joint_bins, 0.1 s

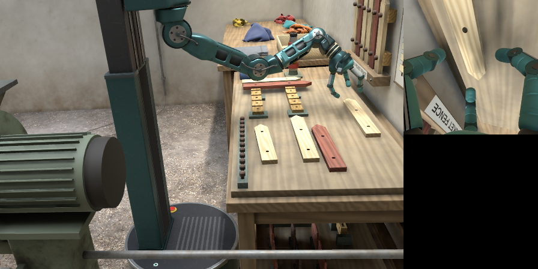R joints -17 54 62 -38 -77 -119, 727 125 875, 32 4 -94, -70 68 -21, 82, tips 0 -50 152, 42 24 152, -43 25 152. Torso joints 533. Base. Camera 347 -1400 1401, -13 90 -42, 99 11 -9

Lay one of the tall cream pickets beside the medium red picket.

132 126 125 124 137 143 142 128 128 128 128 128 128 128 128 128 128 128 128 128
